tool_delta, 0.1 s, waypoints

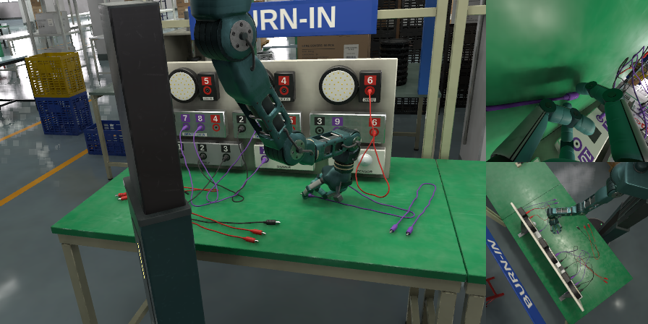R 183 670 1276, -61 71 36, -61 -71 36, 37, tips 0 30 106, 22 13 152, -22 13 152. Base. Camera 676, -3 39 92, 100 7 0

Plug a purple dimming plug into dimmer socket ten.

R500500500500500500497t500500500i496497500m504497500 B500500501
